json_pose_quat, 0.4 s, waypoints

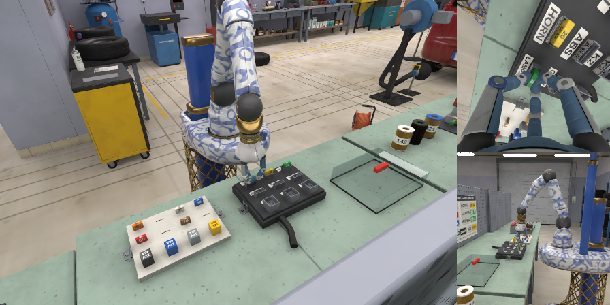R 381 -76 922, 2 1 -100, 100 -1 2, 2, tips 0 -12 145, 6 6 144, -4 6 145. Base. Camera 916 -417 1450, -75 37 -56, 47 88 -4
{"arm": {"position": [0.381, -0.076, 0.922], "rotation": [0.002, 0.711, 0.703, 0.012], "gripper": 0.002, "thumb": [0.000, -0.012, 0.145], "index": [0.006, 0.006, 0.144], "middle": [-0.004, 0.006, 0.145]}, "base": [0.000, 0.000, 0.000]}

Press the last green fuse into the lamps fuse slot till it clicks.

{"arm": {"position": [0.380, -0.076, 0.922], "rotation": [-0.001, 0.711, 0.703, 0.011], "gripper": 0.005, "thumb": [0.000, -0.015, 0.145], "index": [0.007, 0.006, 0.144], "middle": [-0.005, 0.006, 0.145]}}
